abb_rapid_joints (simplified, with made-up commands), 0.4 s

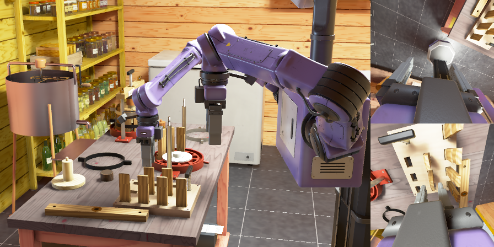R joints 129 17 38 89 -26 -71 -106, 541 -122 139, 0 0 -100, 21 98 0, 30. L joints 161 56 52 121 -9 -117 93, 360 221 341, 0 0 -100, 0 -100 0, 94. Torso joints 701. Base. Camera 446 1388 712, -1 -96 -28, -100 1 0
T_ROB_R: MoveAbsJ [128.7,16.5,38.4,89.2,-26.2,-71.1,-105.6], v10, fine, tool0;
T_ROB_R: g_MoveTo 29.6;
T_ROB_L: MoveAbsJ [161.1,56.3,51.7,121.0,-9.0,-116.8,92.7], v10, fine, tool0;
T_ROB_L: g_MoveTo 94.0;
Set_torso [700.6];
Set_base [0.0,0.0,0.0];

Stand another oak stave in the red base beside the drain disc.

T_ROB_R: MoveAbsJ [125.9,16.0,37.2,90.1,-29.6,-66.5,-106.4], v80, fine, tool0;
T_ROB_L: MoveAbsJ [161.2,56.4,51.7,121.0,-9.0,-116.9,92.7], v10, fine, tool0;
